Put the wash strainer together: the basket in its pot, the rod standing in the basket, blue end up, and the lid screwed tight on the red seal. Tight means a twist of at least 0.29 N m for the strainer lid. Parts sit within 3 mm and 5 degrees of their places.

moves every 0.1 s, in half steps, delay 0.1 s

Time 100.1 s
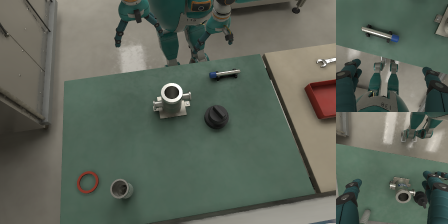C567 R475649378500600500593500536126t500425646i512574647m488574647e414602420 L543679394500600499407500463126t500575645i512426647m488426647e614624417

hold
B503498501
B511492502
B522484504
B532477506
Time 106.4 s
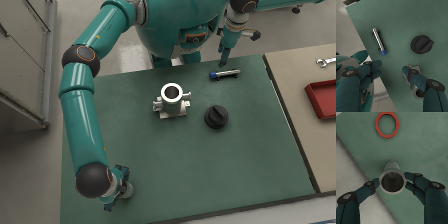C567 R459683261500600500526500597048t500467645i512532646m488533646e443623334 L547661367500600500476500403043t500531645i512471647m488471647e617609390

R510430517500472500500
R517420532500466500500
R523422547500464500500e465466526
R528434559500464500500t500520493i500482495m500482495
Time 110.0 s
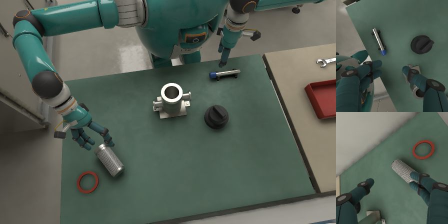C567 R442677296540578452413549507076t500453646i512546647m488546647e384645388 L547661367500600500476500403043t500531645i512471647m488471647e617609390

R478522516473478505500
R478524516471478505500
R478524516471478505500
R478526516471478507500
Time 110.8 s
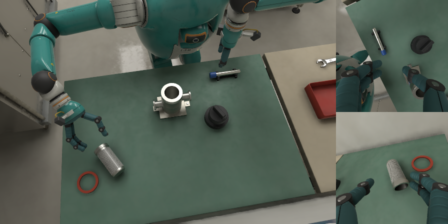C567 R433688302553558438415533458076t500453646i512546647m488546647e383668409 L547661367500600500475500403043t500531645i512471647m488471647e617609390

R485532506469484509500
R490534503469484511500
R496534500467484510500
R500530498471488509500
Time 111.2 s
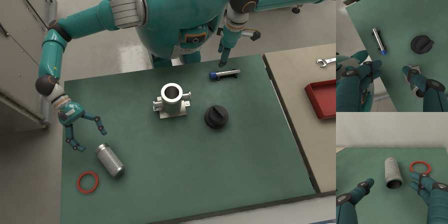C567 R430695303558546432420515442076t500453646i512546647m488546647e389682415 L547661367500600500475500403043t500531645i512471647m488471647e617609390

R502522496479492508500
R502512496487496505500
R500504498496498502500
hold
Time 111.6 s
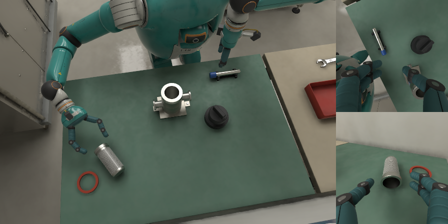C567 R431699303560537429424500435076t500453646i512546647m488546647e394692417 L547661367500600500476500403043t500531645i512471647m488471647e617609390

hold
R504506496t500501500i500498500m500499500
R511514491t500505500i500495500m500495500
R516522486500498500500
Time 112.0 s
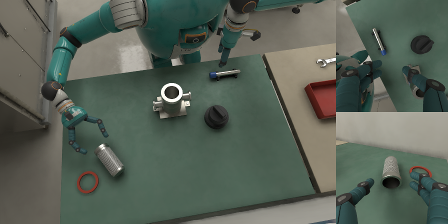C567 R431700302560537430424500435076t500453646i512546647m488546647e394692416 L547661367500600500476500403043t500531645i512471647m488471647e617609390

R520528484t500505500i500495500m500495500
R518526486t500504500i500495500m500495500
R509518489t500505500i500495500m500495500
R505508494t500505500i500495500m500495500
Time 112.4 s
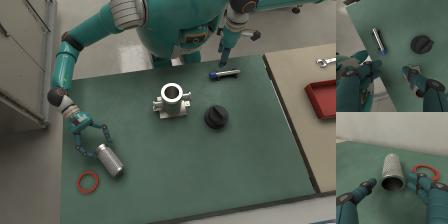C567 R435705299561537430425500434064t500459646i512540647m488540647e395695413 L547661367500600500476500403043t500531645i512471647m488471647e617609390

Rt500505500i500495500m500495500
R500500500t500505500i500495500m500495500
Rt500505500i500495500m500495500
Rt500500499i500495500m500500499
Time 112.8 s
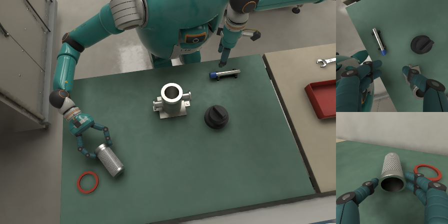C567 R435706298561537430425500434053t500464646i512534647m488535647e396695413 L547661367500600500476500403043t500531645i512471647m488471647e617609390

Rt500501500i500499500m500499500
Rt500512498i500493499m500491499
Rt500522495i500486497m500484497
Rt500528491i500480494m500479494
Rm500478494
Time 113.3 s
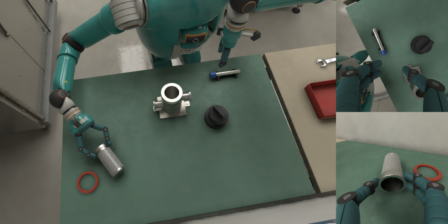C567 R435706298561537430425500434050t500466645i512532647m488534647e396695413 L547661367500600500476500403043t500531645i512471647m488471647e617609390

R500498500t500527491i500479494m500477494
R500486500504500504500
R502468500509500509500m500478495
R508440503517500514500
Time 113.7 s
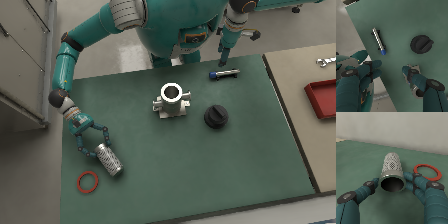C567 R435705298560539431425500434048t500467645i512531646m488534646e395694412 L547661367500600500476500403043t500531645i512471647m488471647e617609390

R513416507522500519500
R523406513526500523500
R532406518527500525500
R540410522527500525500
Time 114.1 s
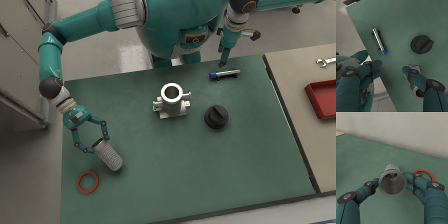C567 R438689300554558438425500434048t500467645i512531646m488533646e385672405 L547661367500600500476500403043t500531645i512471647m488471647e617609390

R545414527528500523500
R551420532530500523500
R558424537530500523500
R562430539529500525500
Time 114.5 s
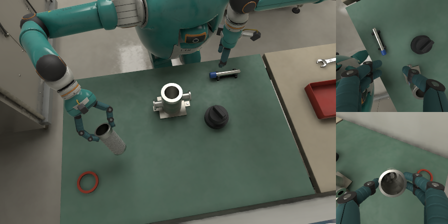C567 R447671306540578453424500435047t500468645i512531646m488533646e383650391 L547661367500600500476500403043t500531645i512471647m488471647e617609390

R566434541529498525500
R570442544528498523500
R572446544528500523500
R573452546529500525500
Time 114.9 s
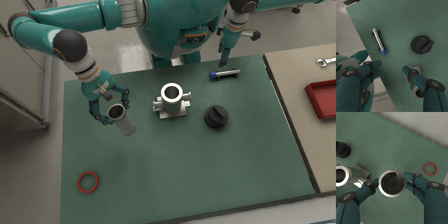C567 R461657316524593472425500434047t500467645i512531646m488533646e391632372 L547661367500600500476500403043t500531645i512471647m488471647e617609390

R577456547529500525500
R579462549528500523500
R579468549528500523500
R579474551529500525500
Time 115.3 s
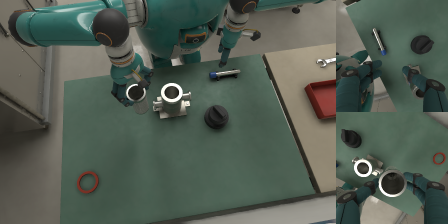C567 R477647326506600493425500434048t500467645i512532646m488534647e409615357 L547661367500600500476500403043t500531645i512471647m488471647e617609390

R581480551529500525500e607452455
R581490549528500523500
R575502546526500521500
R551512534520500516500
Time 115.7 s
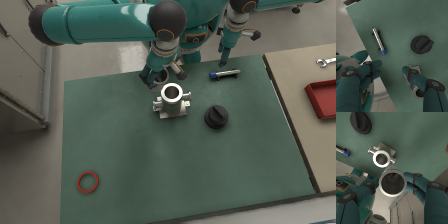C567 R495643338487598514425500434048t500467645i512532646m488534647e432604348 L547661367500600500476500403043t500531645i512471647m488471647e617609390

R526516517513500509500
R510512505
R502504502502500500500
hold
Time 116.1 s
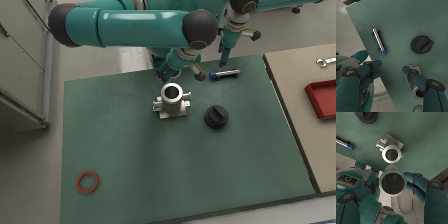C567 R502645343479595525424500434048t500467645i512532646m488534647e443602345 L547661367500600500475500403043t500531645i512471647m488471647e617609390

R500498500
R500500498498500500500
R500502500492500495500
R500504502485500490500
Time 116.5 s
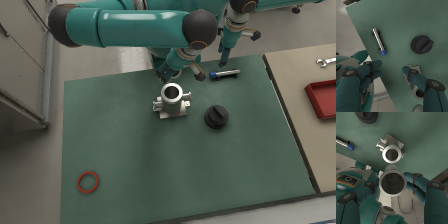C567 R502645343479595524425500434048t500467645i512532646m488534647e443602345 L547661367500600500475500403043t500531645i512471647m488471647e617609390

R498506502477500485500
R498508502474500481500
R500510504470500479500
R500512504470500479500e456510513
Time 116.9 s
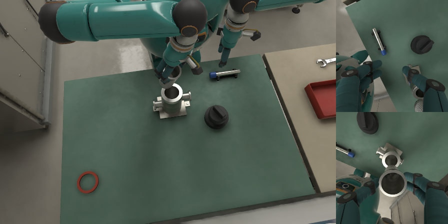C567 R502647343489599509424498434048t500467645i512532646m488534647e436602348 L547661367500600500476500403043t500531645i512471647m488471647e617609390

R500510502476500483500e463512510
R500506500483500488500
R500502500491500493500
hold
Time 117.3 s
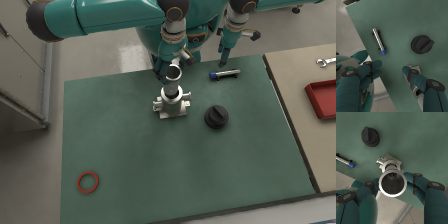C567 R503650343502600490424495435048t500467645i512532646m488534647e428603350 L547661367500600500475500403043t500531645i512471647m488471647e617609390

hold
R500510502498500498500
R498522502494500495500
R498524502
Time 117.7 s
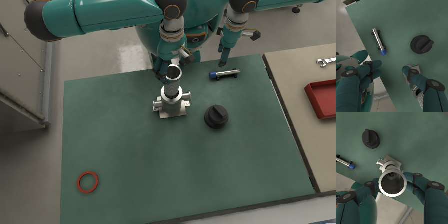C567 R503650343504599488424495435048t500467645i512532646m488534647e427604351 L547661367500600500476500403043t500531645i512471647m488471647e617609390

R500524502498500498500t500526493m500476494
R500530500
R500540500
R500558498
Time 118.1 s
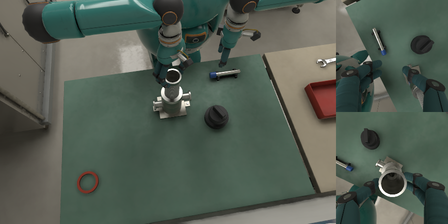C567 R502657343506599486424495435048t500467645i512532646m488534647e425605351 L547661367500600500476500403043t500531645i512471647m488471647e617609390

R500576500
R500576500e502518486
R500564500e502518486
R500546500e501512490
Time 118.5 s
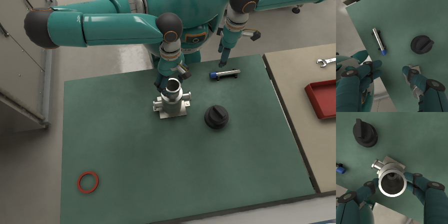C567 R503672343506599486424495435048t500467645i512531646m488533647e425608348 L547661367500600500476500403043t500531645i512471647m488471647e617609390

R500526502
R500510502
hold
hold
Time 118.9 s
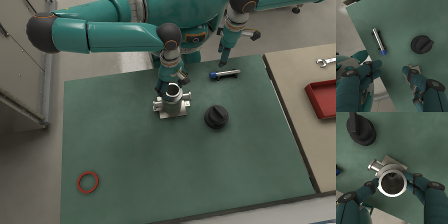C567 R503678343506599486424496435048t500467645i512532646m488534647e425610347 L547661367500600500476500403043t500531645i512471647m488471647e617609390

R500506500t500520495i500484497m500483496
Rt500507499i500495499m500494499
Rt500499500i500501500m500501500
Rt500497500i500501500m500501500
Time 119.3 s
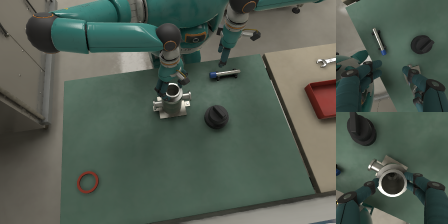C567 R503678343507599486424496435050t500467645i512533646m488535647e425610347 L547661367500600500475500403043t500531645i512471647m488471647e617609390

Rt500496500i500502500m500502500
Rt500495501i500503500m500503500
Rt500492500i500508500m500508500
Ri500506500m500508500
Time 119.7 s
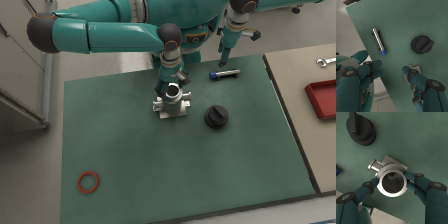C567 R503678343506599486424495435057t500463646i512536647m488537646e426610347 L547661367500600500476500403043t500531645i512471647m488471647e617609390

Rm500508500
Rm500504500
Ri500501500m500499500
hold
Rm500498500
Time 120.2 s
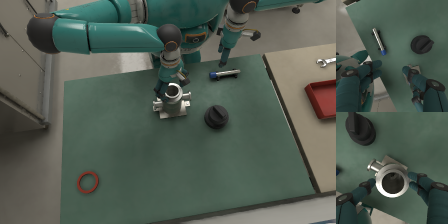C567 R503679343506599486424495435069t500457645i512541647m488544646e426610347 L547661367500600500475500403043t500531645i512471647m488471647e617609390

hold
Rm500499500
R500496500t500496500i500505500m500503500 L500502500
R498484498500498500500t500488500i500513500m500512500 L496508504501498494500
R495470493502494500500t500488500 L489516507502494484500
R480450480502490502500 L481528510503492476500
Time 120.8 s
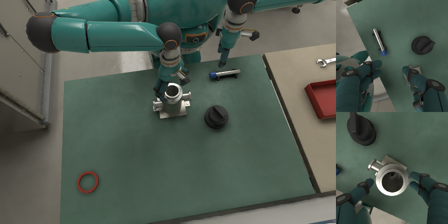C567 R502676343506599486425495434083t500449645i512549647m488550647e425610347 L546662367503600500477501403043t500531645i512471647m488471647e616609390

R460440463502486504500 L477538512503490470500
R442454445502484504500 L476542514502488466500
R431476432502482504500i500501500 L476544514500488464500
R425496427504482504500 L480544514500488464500
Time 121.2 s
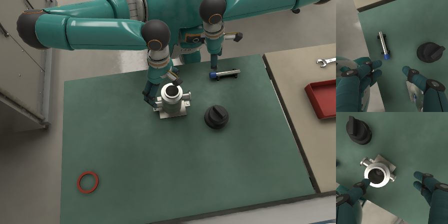C567 R492666334505599488433495426093t500444645i512554647m488554646e417612352 L542670370526597503486507401043t500531645i512471647m488471647e602606383

R426508425504482504500 L482544514500490466500
R426516425502482504500 L485546512500490466500
R425522427502482504500 L485548512498490466500e403502489
R425528427502482502500 L487548513496490465500e400496499
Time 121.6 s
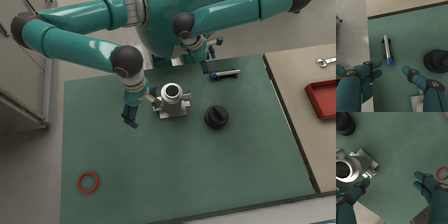C567 R476668318504600492443495418093t500444645i512555647m488555646e408618356 L539680373550586506497509401043t500531645i512471647m488471647e582607377

R427532430502482502500 L491548511496490465500e406512498
R429532430500482504500 L495548510496490465500
R431536430502480504500 L499550510496492465500e413532501
R431540432502480502500 L505550509496494465500e415528509
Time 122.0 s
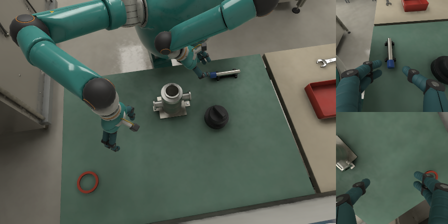C567 R459675302503600494456496411093t500444645i512555647m488555646e405621358 L537691375571569509506506400043t500531645i512471647m488471647e561610376

R431540432502482502500 L507546507496494467500e424534510
R431542432502482504500 L508536505495494475500
R433544432502482504500 L508524503496496483500
R435546433500482502500 L506512501499498492500
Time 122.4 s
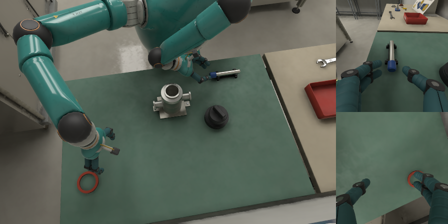C567 R443685287502600498469498405093t500444645i512555647m488555646e407622355 L539699377585552510512500401043t500531645i512471647m488471647e545618378

R437550435500482502500
R438554439502482502500e551500459
R444552444502484502500e557506456 L500500500500502500500
R462540460500488502500
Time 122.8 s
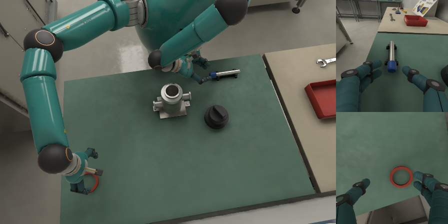C567 R429696274501600500482500402093t500444645i512555647m488555646e416622347 L539700377586551511512500401043t500531645i512471647m488471647e544620378

R478532478500492502500
R491516489
R498504498500498500500
hold
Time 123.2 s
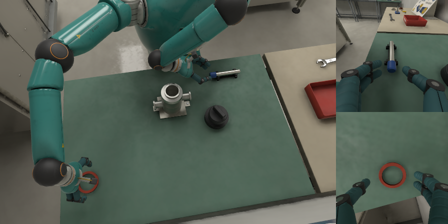C567 R425701269500600500487500401093t500444645i512555647m488555646e423626342 L539700377586550510512500401043t500531645i512471647m488471647e543620378

R500500500
hold
L502502500t500496500i500504500m500504500
L506508501500498500500t500495500i500505500m500505500
L510514501500496500500t500495500i500505500m500505500
L516524502500496500500t500495500i500505500m500505500
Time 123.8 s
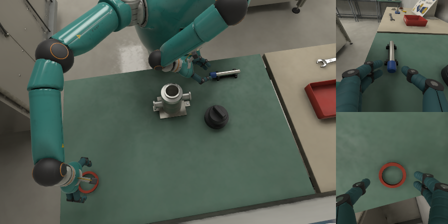C567 R425701269500600500487500401093t500444645i512555647m488555646e423626341 L540701377586550510512500401037t500528645i512474647m488474647e544620378

L520530502500496500500t500495500i500505500m500505500
L518526502t500495500i500505500m500505500
L514518502t500495500i500505500m500505500
Lt500496500i500505500m500505500
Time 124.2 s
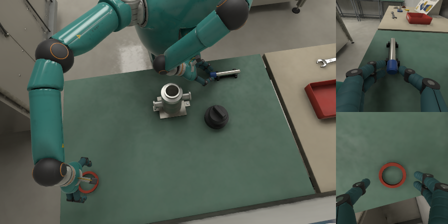C567 R425701269500600500487500401093t500444645i512555647m488555646e423626341 L544706377585550513515500401025t500522645i512479647m488479647e545623376

L502502500t500501500i500505500m500505500
Li500500499m500505500
Lt500495499i500503499m500503499
Lt500485495i500510496m500509496
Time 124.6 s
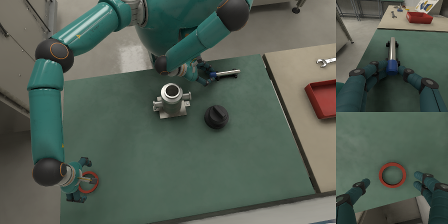C567 R425701269500600500487500401093t500444645i512555647m488555646e423626342 L545707378585550513515500401021t500521646i512483647m488484647e546624376

Lt500480492i500514495m500513494
Lt500482493i500514495
Lm500514495
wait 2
L502488500500500504500
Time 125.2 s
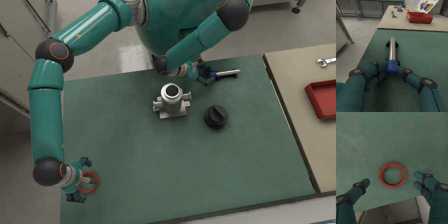C567 R425701269500600500487500401093t500444645i512555647m488555646e423626341 L545707377585550513515500401016t500518645i512484646m488485646e546624376

L504472500499500512500
L512456501496500522500
L518448502495500530500
L522450502496498534500t500481491i500515494m500516493
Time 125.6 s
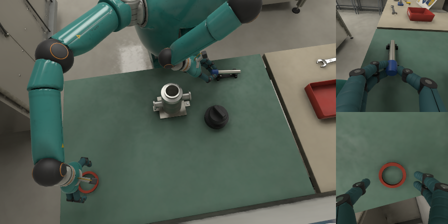C567 R425701269500600500487500401093t500444645i512555647m488555646e423626341 L546701378579561511514500401016t500518645i512485646m488485646e552616376

L522456502496498536500t500479490i500516493m500517492
L524460505494500536500t500476488i500518492m500519491
L524464505494500536500i500518493m500519492
L524466505496500534500
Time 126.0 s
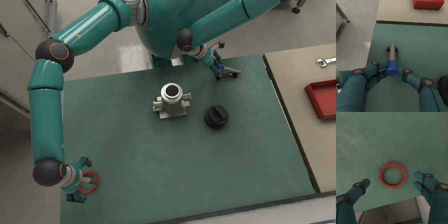C567 R425701269500600500487500401093t500444645i512555647m488555646e423626341 L551692379559580508515500401015t500517645i512486646m488485646e573602380

L524464503496500534500
L522458502497500532500
L514450500497498530500
L497432492497498528500
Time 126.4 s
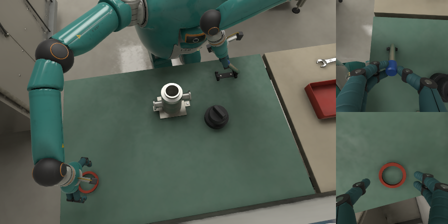C567 R425701269500600500487500401093t500444645i512555647m488555646e423626341 L555684379536593506515500401015t500517645i512486646m488485646e596595388

L478412483495500524500
L461408474496500522500
L447416466498500522500
L440426459498500522500e485486504
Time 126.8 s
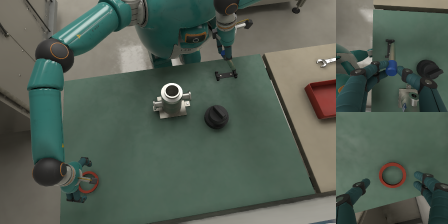C567 R425701269500600500487500401093t500444645i512555647m488555646e423626341 L549665375518598502515500401015t500517645i512486646m488485646e607591397

L436432457498500522500e476488497
L431438454498500522500e469494489
L427446452496500522500
L423450449495500524500
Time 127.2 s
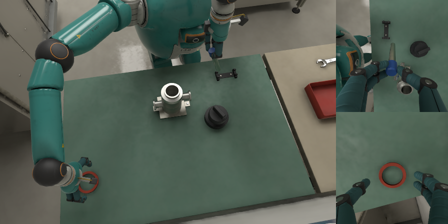C567 R425701269500600500487500401093t500444645i512555647m488555646e423626341 L534651365501600501515500401015t500517645i512486646m488485646e602589396

L423454447495500524500
L421462447495498524500
L419468447495500524500
L421478447496500522500
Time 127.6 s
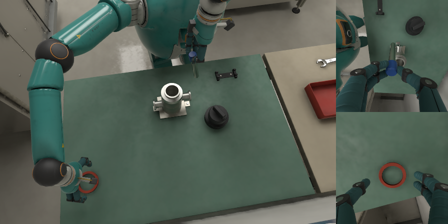C567 R425701269500600500487500401093t500444645i512555647m488555646e423626342 L516642353484599498515500401015t500517645i512486646m488485646e593591391

L427488450496500520500
L448502464496500516500
L472512481499500512500
L489510493
